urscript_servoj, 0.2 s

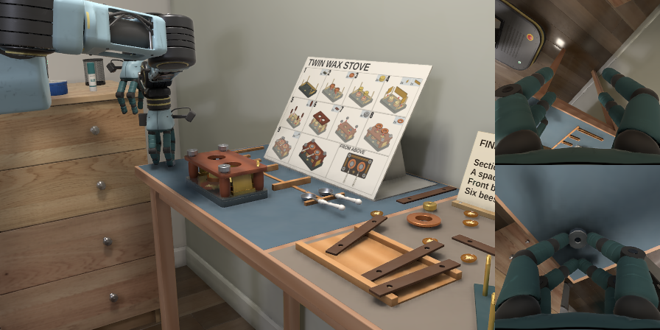R joints 82 -9 -105 70 -94 74 22, 412 119 837, 0 0 -100, -52 -85 0, 18, tips 18 -17 130, 19 18 131, -19 6 127, -19 -5 127. L joints 105 74 -110 112 -89 83 72, 429 335 946, 0 0 -100, 82 57 0, 59, tips 18 38 131, 19 -37 131, -19 -38 131, -19 38 131. Torso joints 699. Base. Camera -62 -1103 1179, 49 83 -27, 85 -52 -3
servoj([1.4255, -0.1564, -1.8327, 1.2228, -1.6340, 1.2961, 0.3830]) # right
rq_move(214) # right
set_thumb([0.018, -0.017, 0.130]) # right
set_index([0.019, 0.018, 0.131]) # right
set_middle([-0.019, 0.006, 0.127]) # right
set_ring([-0.019, -0.005, 0.127]) # right
servoj([1.8331, 1.2993, -1.9241, 1.9629, -1.5484, 1.4505, 1.2610]) # left
rq_move(120) # left
set_thumb([0.018, 0.038, 0.131]) # left
set_index([0.019, -0.037, 0.131]) # left
set_middle([-0.019, -0.038, 0.131]) # left
set_ring([-0.019, 0.038, 0.131]) # left
set_torso([0.699])
set_base([0.000, 0.000, 0.0000])

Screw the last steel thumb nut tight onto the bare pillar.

servoj([1.4405, -0.1521, -1.8214, 1.2350, -1.6259, 1.3092, 0.3866]) # right
rq_move(247) # right
set_thumb([0.018, -0.002, 0.125]) # right
set_index([0.019, -0.007, 0.120]) # right
set_middle([-0.019, -0.005, 0.121]) # right
set_ring([-0.019, 0.006, 0.121]) # right
rq_move(119) # left
set_index([0.019, -0.038, 0.131]) # left
